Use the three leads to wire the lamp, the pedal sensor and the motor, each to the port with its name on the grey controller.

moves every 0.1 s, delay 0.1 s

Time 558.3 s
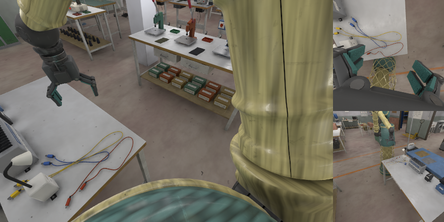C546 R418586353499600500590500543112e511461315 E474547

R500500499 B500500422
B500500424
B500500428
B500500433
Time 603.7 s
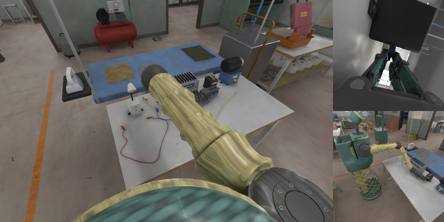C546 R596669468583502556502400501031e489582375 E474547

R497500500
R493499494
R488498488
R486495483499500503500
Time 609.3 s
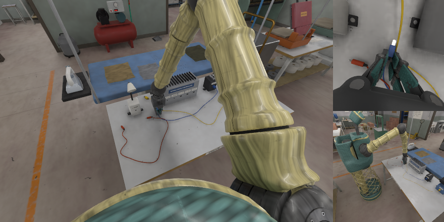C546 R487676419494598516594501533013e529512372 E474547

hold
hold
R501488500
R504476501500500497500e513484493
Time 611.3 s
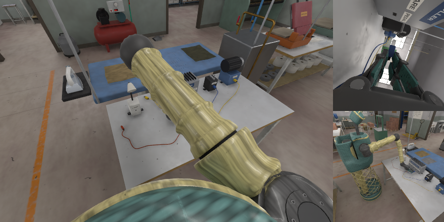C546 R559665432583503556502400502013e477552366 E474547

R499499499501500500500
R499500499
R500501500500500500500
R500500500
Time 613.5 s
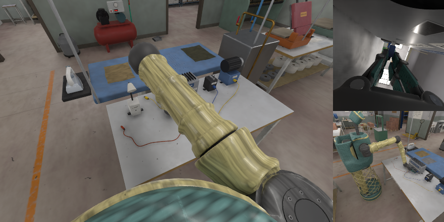C546 R555669448583502556502400501013e482559371 E474547

hold
hold
R499500504
R498500506
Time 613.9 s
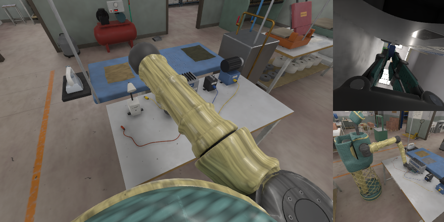C546 R555669448583502556502400501013e482559370 E474547

R497500508
R496500509
R496500511
R496500512
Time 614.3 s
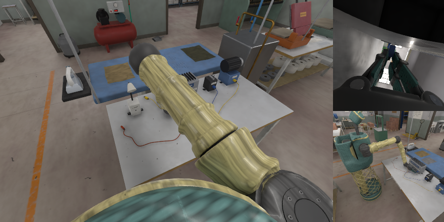C546 R555669449583502555502400501013e482560371 E474547

R496500512
hold
hold
hold
R498500506
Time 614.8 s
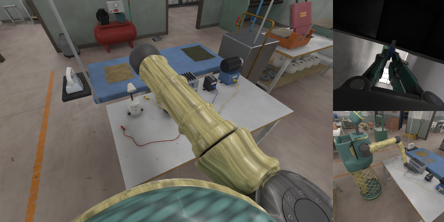C546 R554669450583502555502400501013e482560371 E474547

R499500503
R500500501
R500500498
R500500498
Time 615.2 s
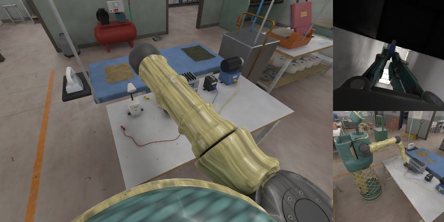C546 R555669449583502556502400501013e482560370 E474547

hold
hold
R499500499500499499517
hold
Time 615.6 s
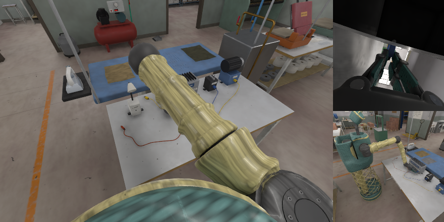C546 R555669449583502556502400501013e482560370 E474547

R499499500500500500500
R498499499
R493500494
R488499488e495494496
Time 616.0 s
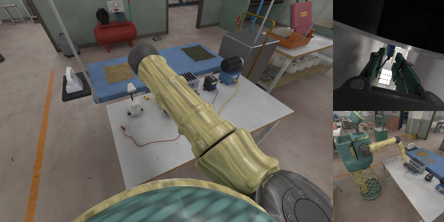C546 R554669449582501557501400501030e481560370 E474547

R486495483498500503500e494484494
R490490480496500507500e495470492
R497484478494500513500e505451493
R503480476493501517500e516439494
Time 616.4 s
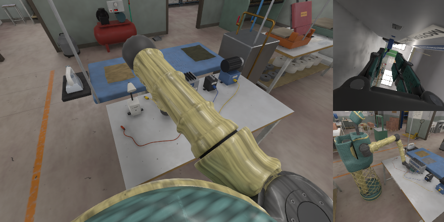C546 R549667441582510557509400505030e479553367 E474547

R505481479493501515500
R504486485495500511500
R502493493497500506500
hold
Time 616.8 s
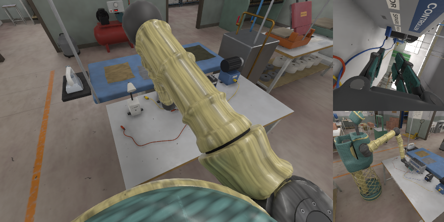C546 R550659434578530555528405513030e484530364 E474547

hold
hold
hold
hold
hold
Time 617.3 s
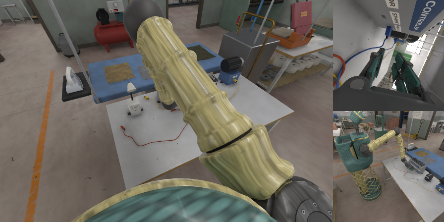C546 R551659434578531555529405513030e485529364 E474547

R501501500
hold
hold
hold
R495500499497496505540
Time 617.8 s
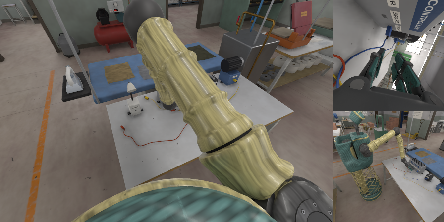C546 R551660434578531555529405513030e486529364 E474547

R491500499494490511540
R487499498491484515540e525463497
R484500496487480517540e542456500
R482501496484478518540
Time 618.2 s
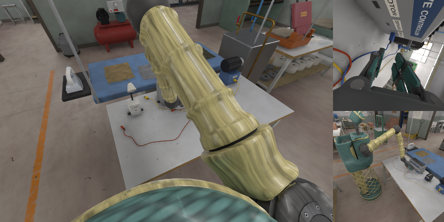C546 R547660433564546561538411526030e491520363 E474547

R481501495482477517540
R481501495480477515538
R481501495480476513500
R480502494479475510500e574480501
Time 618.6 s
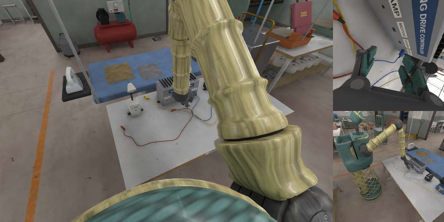C546 R539661431529574561543433560073e517502364 E474547

R480502494479474507500e562488501
R480503495480473505500e534495500
R479504495480473503500
R479505494480472500500e467505499
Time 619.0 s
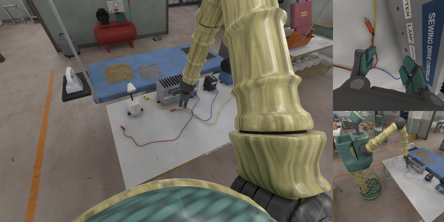C546 R530662429500591541520460589072e539497364 E474547

R479505494482472498500e445510499
R479505494484473496500e434517497
R482505494486474495500e435521496
R486505495489479495500e446521495
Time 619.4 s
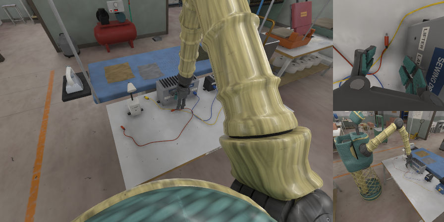C546 R522664426492599512480486597072e519501363 E474547

R490503497492486496500e460517495
R495502498496493498500e478510497
R499500500499498499500e493503499
Re499500500
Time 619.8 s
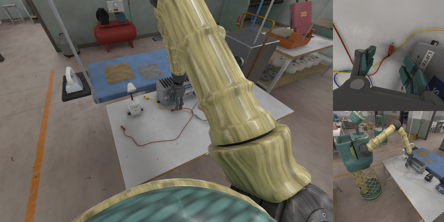C546 R518666424496600498458500591072e502508362 E474547

hold
R499500499500500500460
R499501499501502500460
R500503500501503499460
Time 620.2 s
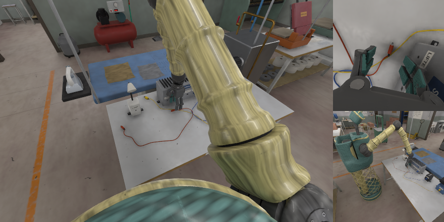C546 R517666425497600498458500591070e501508362 E474547

R501504500501504499475
R500504500500504499500
R501505499500506499500
R501507499501507498500
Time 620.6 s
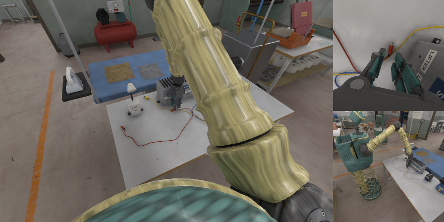C546 R518668425498600499463500593027e499509362 E474547

R501510499501506498500
R500513499500504499500
R500515500500502500500
R500514500500501500473
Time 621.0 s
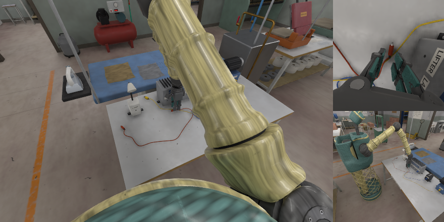C546 R518672424500600500471500596027e496513362 E474547

R500508500
R499502501
Re504499501
hold
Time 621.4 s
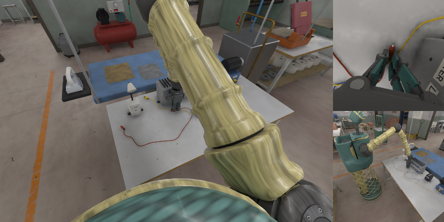C546 R518676425500600500472500596012e496517364 E474547

hold
hold
hold
hold
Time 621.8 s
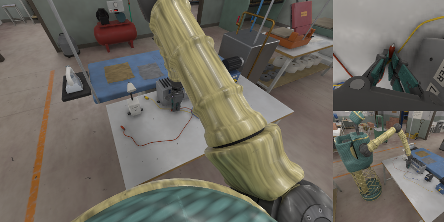C546 R518676425500600500472500596011e497516364 E474547

hold
R500488500504505501500
R498477499508510502500
R487475492512516503500
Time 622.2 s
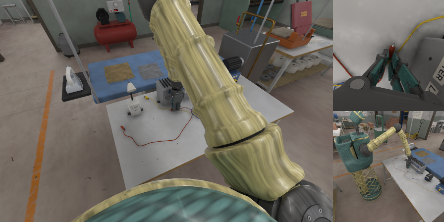C546 R518674425499600502474498597011e497514363 E474547

R476479485515522503500
R468484481517526501500
R466489479517527498500
R474494482513521496500
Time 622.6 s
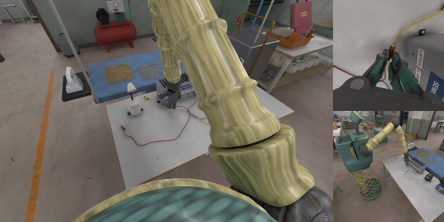C546 R509665420500597524505476597011e499500355 E474547

R483497488508513495500
R487498492505510496500e454507476
R487499492505510496500e449511472
R487498492506510495500e451512470
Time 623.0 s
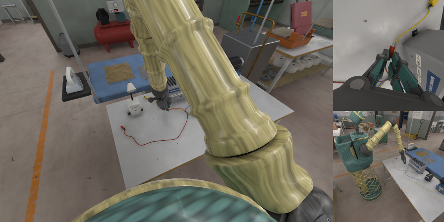C546 R500663414514592537527461588011e486499346 E474547

R486498490506511495500e473506482
R479497486506519496500e504496500
R473496482506527496500e518494511
R468496477502532500500e525495517
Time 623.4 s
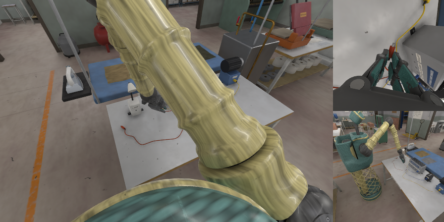C546 R493662410528587541541451577011e475501339 E474547

R462495474498534506500e530496521
R459494473496530509500e531496520
R460495474494523510500
R462496477497516506500
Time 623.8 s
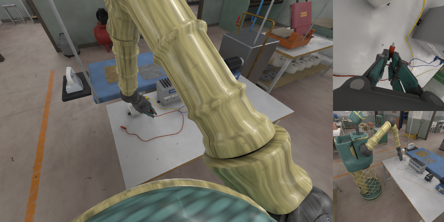C546 R477660398539589524574454550011e485499346 E474547

R464496479503512497500
R470500487506507492500e463513482
R479506499506500491500e476519496
R491508506503498494500e490516505
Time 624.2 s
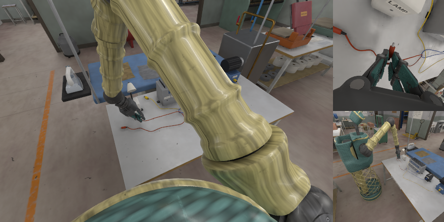C546 R462659390544588518581452534011e478502342 E474547

Re497507503
hold
R499498498501499500500
hold
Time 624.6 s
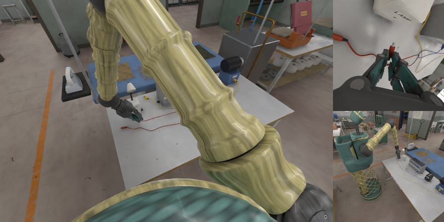C546 R459661391548585521578448534011e475506343 E474547

hold
hold
R500500500
R500500500
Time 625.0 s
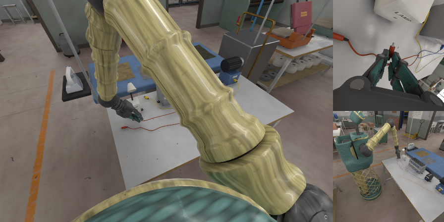C546 R459661391548585522578447534011e474506342 E474547

R500501501
hold
hold
hold
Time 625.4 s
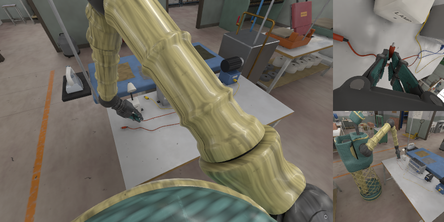C546 R459661392548585522578447534011e474506343 E474547

hold
R495503508500501500500
R491506516e501513511
R488509520e501516513
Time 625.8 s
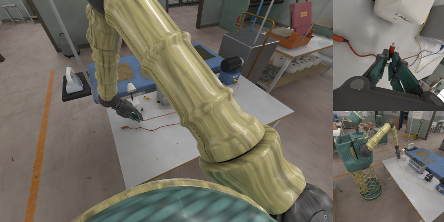C546 R458662393548585522578447534011e474507344 E474547

R488509520e499516511
R492506514e499512507
R496504508
R498502505
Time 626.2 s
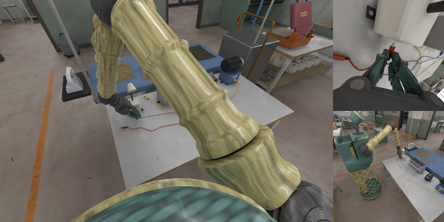C546 R454665401549585521578447534011e475514349 E474547

R499502504
R498502504
R498500504
hold
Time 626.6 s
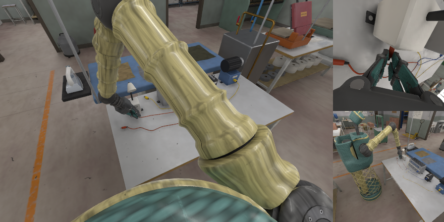C546 R453666403549585521578447534011e474516350 E474547

R499500502
hold
hold
R498500504
R497500506
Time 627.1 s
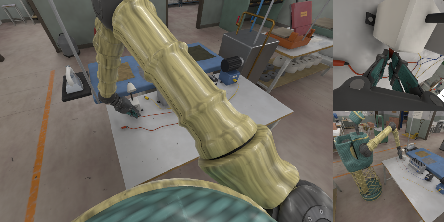C546 R453666404549585521578447533011e474516350 E474547

R496500508
R496500509
hold
hold
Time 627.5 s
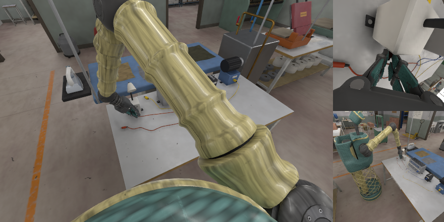C546 R452666405549585520578447533011e474517351 E474547

R498501507503498501500
R498501507504497502500
R497501507503500502500
R496500507501502501500
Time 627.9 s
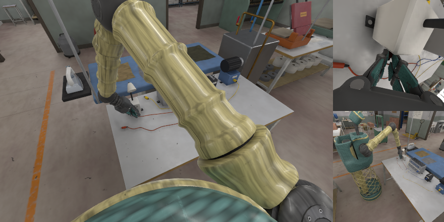C546 R453666406549585522578447533011e474517351 E474547

R496500507499501500500
R497499508498499499500
R498499508499496500500
R499500507501494501500
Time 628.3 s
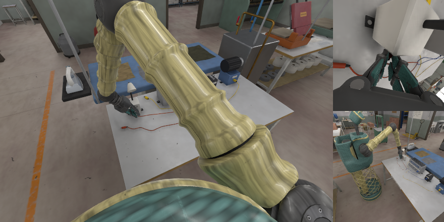C546 R452666405550585518578447533011e475518352 E474547

R498501507503497502500
R497501507504500502500
R496501507503500501500
hold
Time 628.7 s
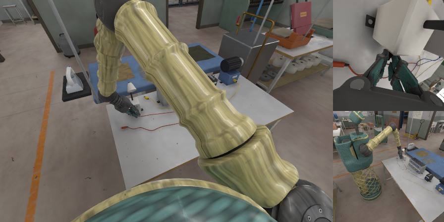C546 R452666406549585520578447534011e475517352 E474547

hold
R499500503
R501500499e501495498
R501500498
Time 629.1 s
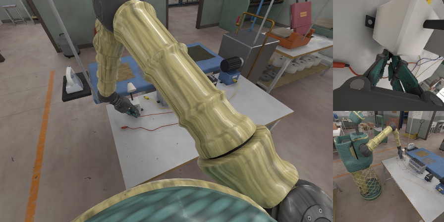C546 R452666405549585520578447534011e474517351 E474547

hold
hold
R500499499500500500519
hold
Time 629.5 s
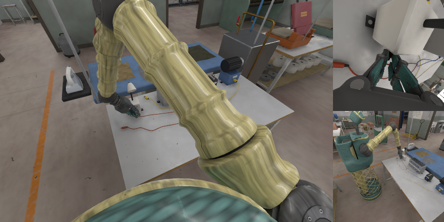C546 R453666405548585522578447534011e475516350 E474547

hold
hold
hold
hold
R498496498
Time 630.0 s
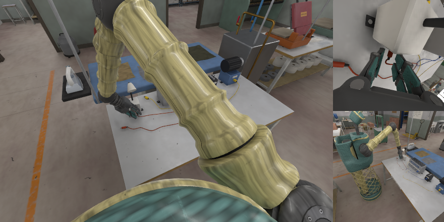C546 R453666405548585522578447534030e475516350 E474547

R494488493
R495480486
R500477477
R503479475
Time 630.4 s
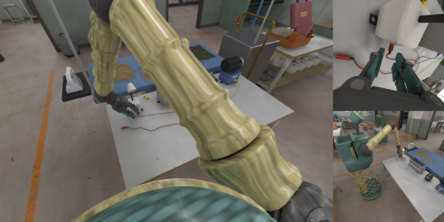C546 R451660400548585522578447534030e475512347 E474547

R504483479e504481489
R503489486
hold
hold
